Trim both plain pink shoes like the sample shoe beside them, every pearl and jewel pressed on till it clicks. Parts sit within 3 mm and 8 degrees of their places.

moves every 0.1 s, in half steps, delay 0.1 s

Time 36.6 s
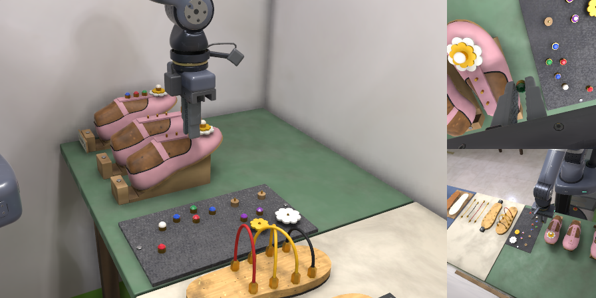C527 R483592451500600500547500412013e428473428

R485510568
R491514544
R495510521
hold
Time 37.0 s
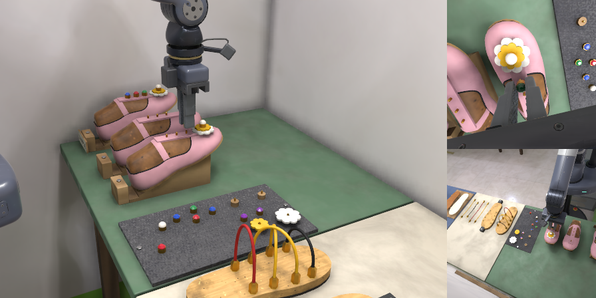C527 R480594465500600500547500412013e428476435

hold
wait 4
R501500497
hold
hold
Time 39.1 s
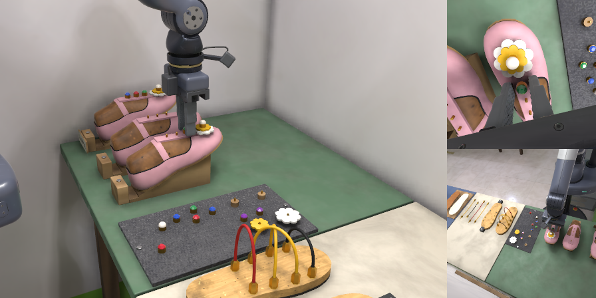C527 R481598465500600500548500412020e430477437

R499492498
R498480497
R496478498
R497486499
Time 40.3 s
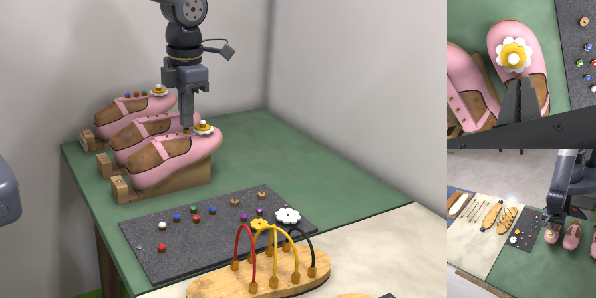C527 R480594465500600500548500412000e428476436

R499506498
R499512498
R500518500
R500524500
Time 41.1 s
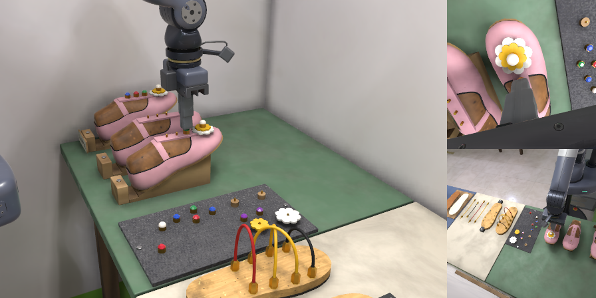C527 R480596465501600500548500412000e429476436

R499498498
R499494498
R500492500
R500496500
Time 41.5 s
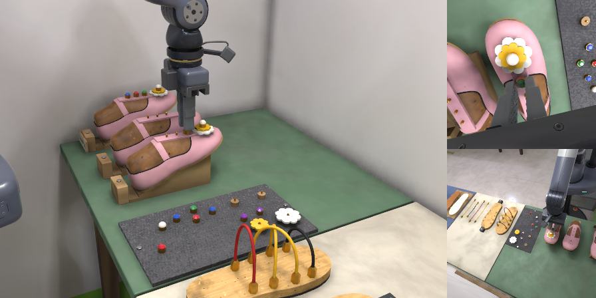C527 R480595465499600500548500412020e428476436

R499510498
R499520498
R499516498
R500508500
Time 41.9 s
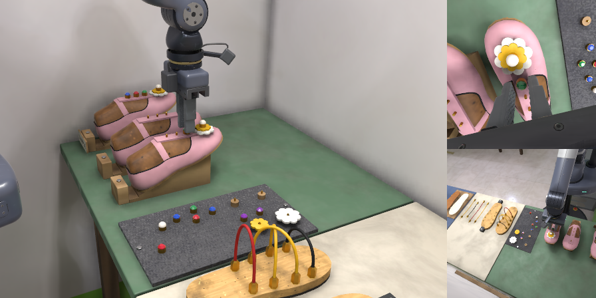C527 R480598465499600500548500412020e430477437

hold
hold
R497498499502500499480
hold
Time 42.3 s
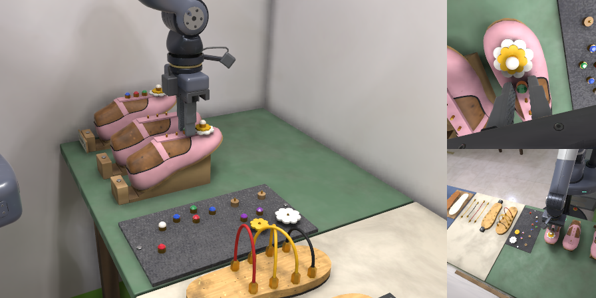C527 R480598465500600500548500412019e430477437

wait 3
R499496498
R499494498
hold
hold
R499494498499500498510
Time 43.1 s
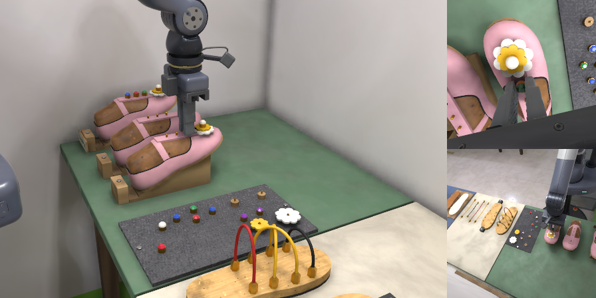C527 R480598465500600501548501412013e430477436

R497494499499500498507
R497496499
hold
R498490494
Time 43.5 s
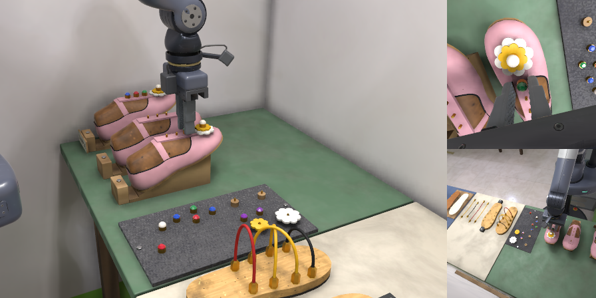C527 R480597465501600500548500412020e429477436

R498474487
R494466463
R492472431
R489484409500502500504
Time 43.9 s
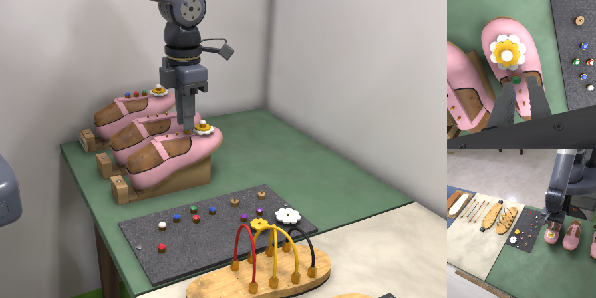C527 R480593461501600500548500412020e426474433

R488494400
R485504399
R485512399498500501500
R487520402
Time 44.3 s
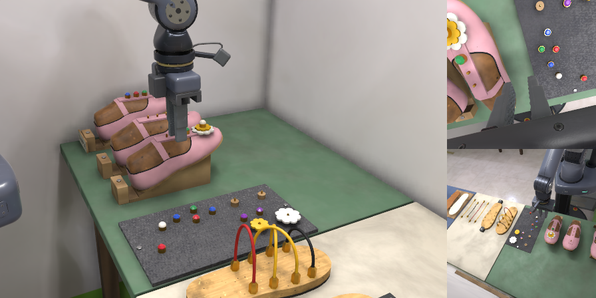C527 R477591440501600501547500412020e422470423

R489528404
R488540407
R488550414
R491562426
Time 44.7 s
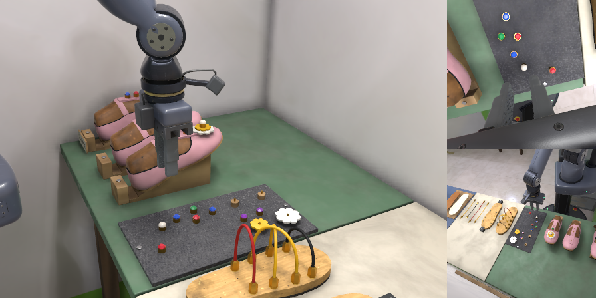C527 R474599417500600501547501412024e427471412

R492574438
R495574457
R497564478
R497544492
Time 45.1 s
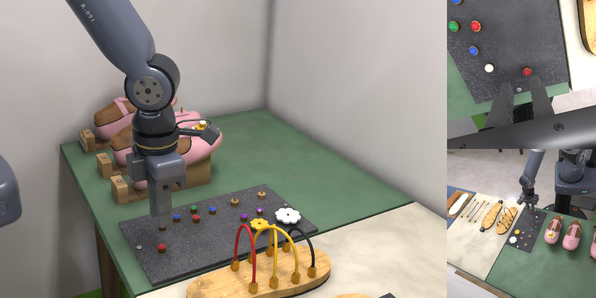C527 R473615405500600501547501412024e439480407

R499518498
hold
hold
hold
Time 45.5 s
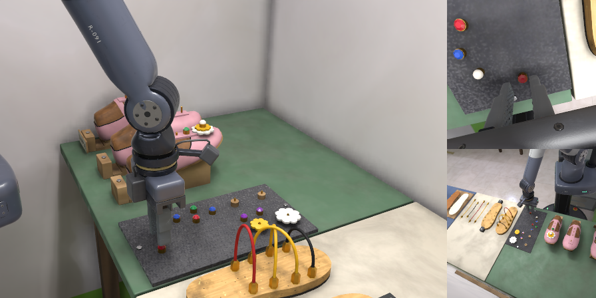C527 R473619404500600500547500412024e441481406

hold
R498500501
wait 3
R502508499
R502518499
R502526499
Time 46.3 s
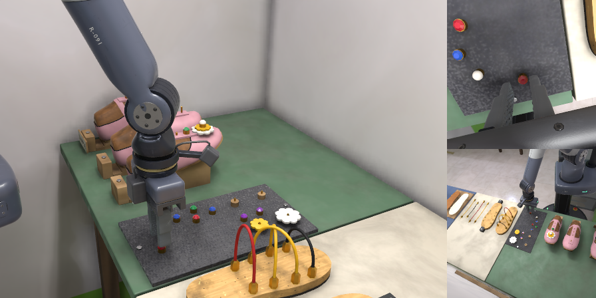C527 R473620405500600500547500412024e442482407

R502526499
R500518500
R500508500
hold
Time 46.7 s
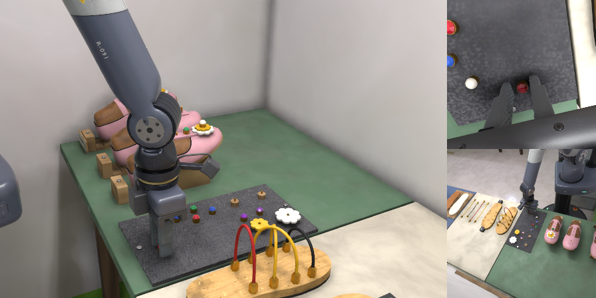C527 R473625404500600500547500412024e446486406

hold
R497500499500500500476
hold
hold
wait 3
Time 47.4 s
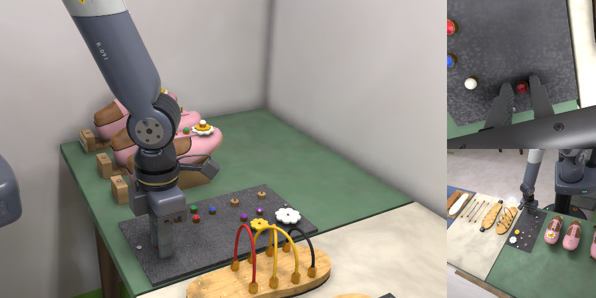C527 R473625404500600500547500412020e446486406

hold
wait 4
R500498500
R500494500
R498476501
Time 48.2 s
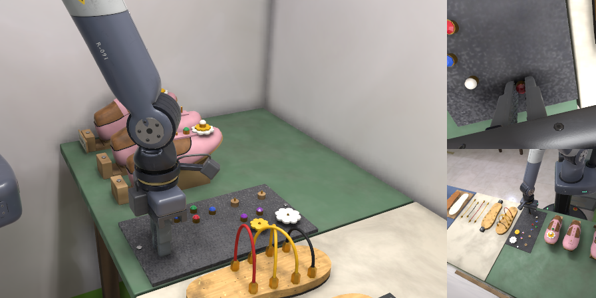C527 R473625404500600500547500412013e446485406

R498454504
R499432513
R501418526
R501420548
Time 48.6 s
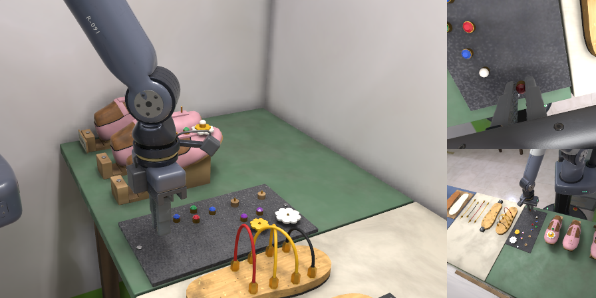C527 R473611407500600500547500412013e435476409

R501430567
R503442580
R503454587
R504466592
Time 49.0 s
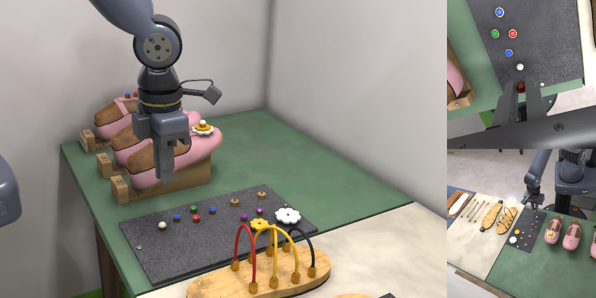C527 R474599422500600499547499412013e426471415

R503472594
R503478597
R503486597
R503494597
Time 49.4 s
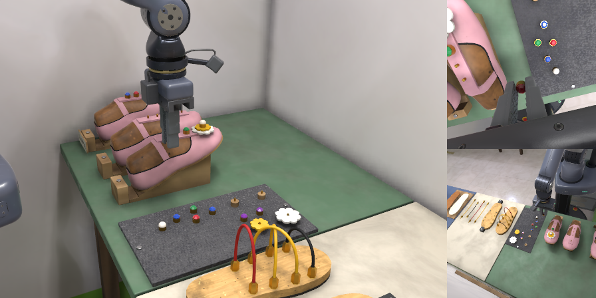C527 R475593446500600499547499412013e422470426

R504500592
R502510571503500501500
R501516548
R500512522
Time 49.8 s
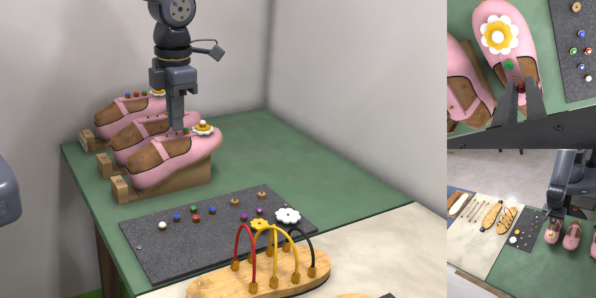C527 R475595462500600500547500412013e425474434

hold
hold
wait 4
R501498497
hold
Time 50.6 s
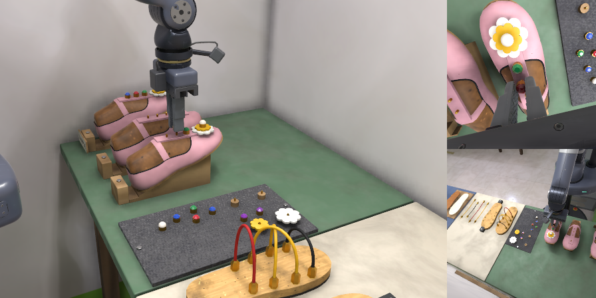C527 R475595462500600500547500412013e425474434

hold
hold
R500504500
R500508500
R499510498
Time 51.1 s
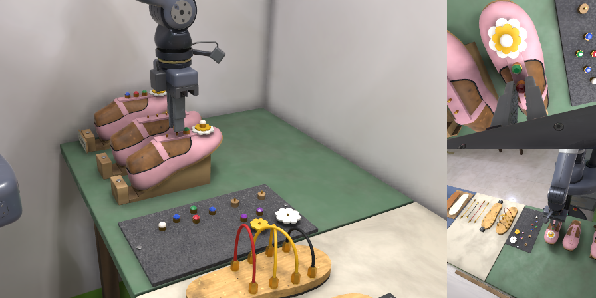C527 R476596462500600500547500412013e426474435

R499508498
R499508498
R499508498
R499506498
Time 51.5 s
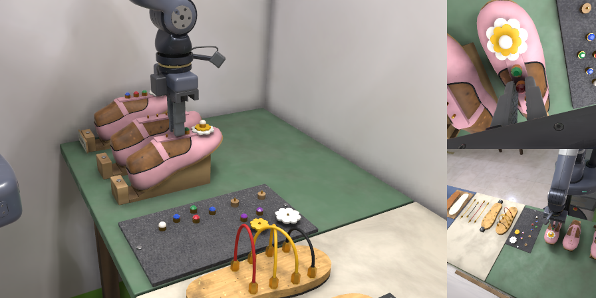C527 R476598462500600500547500412013e427475435

hold
hold
R500502500500500500510
R500502500500500500507
hold
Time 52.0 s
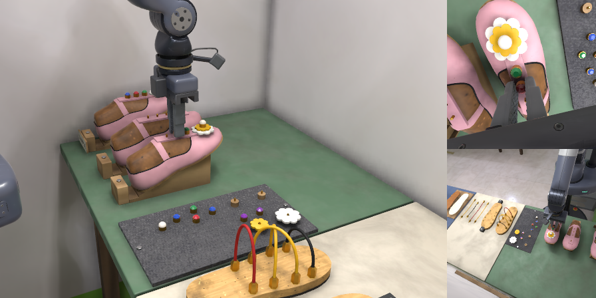C527 R476598462500600500547500412016e427475435

R499498498
R499492498
R499480498
R499476498
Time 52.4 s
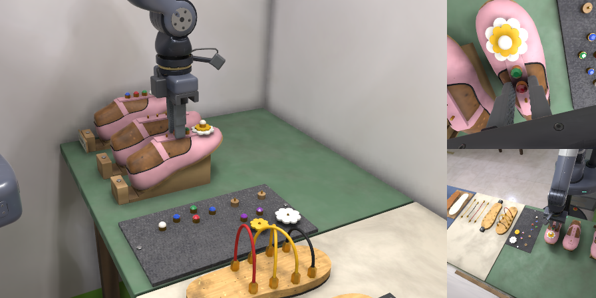C527 R476598462500600500547500412020e427475435

R499484498
R500492500
hold
hold
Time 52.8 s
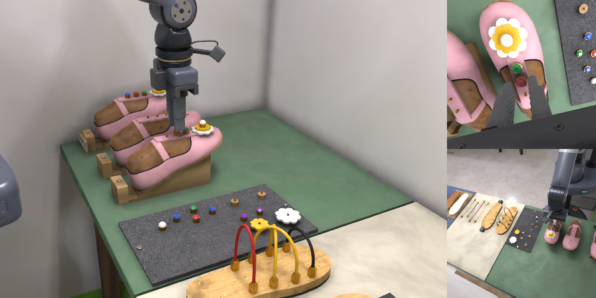C527 R476595462500600500547500412020e425474434

R499500498500500500480
hold
hold
hold
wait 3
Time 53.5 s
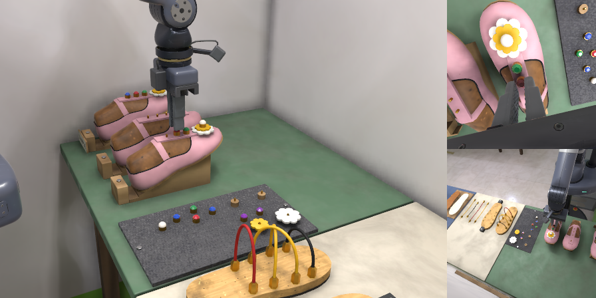C527 R476595462500600500547500412002e425474434

hold
R499500498
R499506498
R499512498
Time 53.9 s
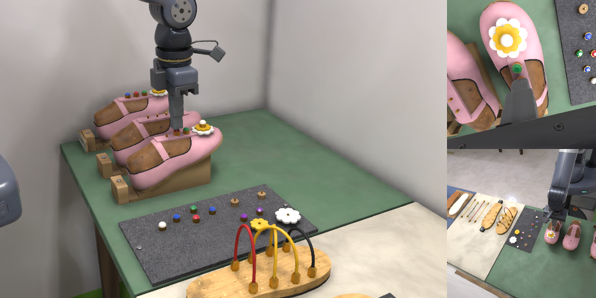C527 R476595462500600500547500412000e425474434

R500518500
R500526500
R500530500
R500532500
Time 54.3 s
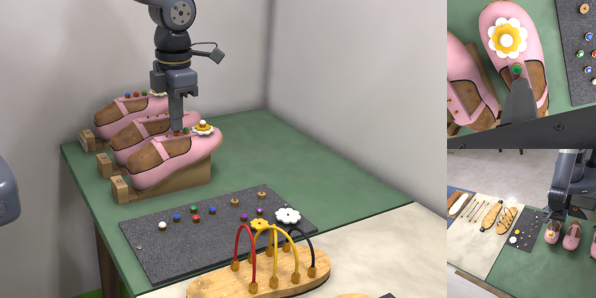C527 R476596462501600500547500412000e426474435

R500520500
R500506500498500501520
R500500500
R500496500
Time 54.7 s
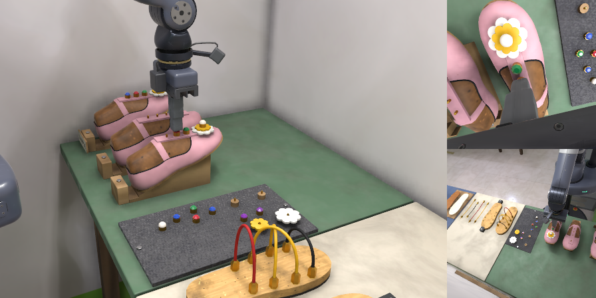C527 R476596462500600500547500412007e426474435

R500494500
R499496498
R499510498
R499520498
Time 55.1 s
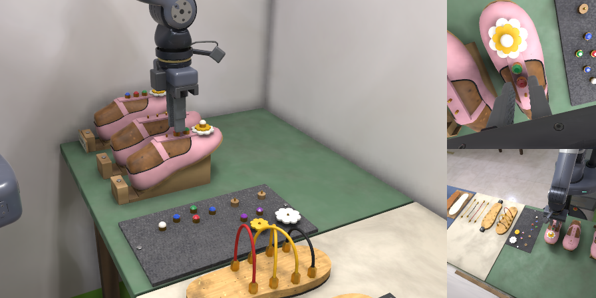C527 R476595462500600500547500412020e425474434

R500516500
R499506498
R499502498
hold
